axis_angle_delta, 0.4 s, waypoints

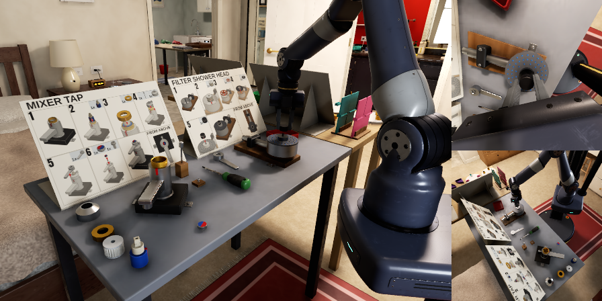R 293 -394 929, 0 0 -100, -100 5 0, 29. Base. Camera 384 623 1271, 10 -91 -40, -99 -11 1

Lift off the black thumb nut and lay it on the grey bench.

position: -1.0 -2.6 1.5; rotation: 0.01 0.00 -1.00 33.8; gripper: 2.0
base: 0.0 0.0 0.0
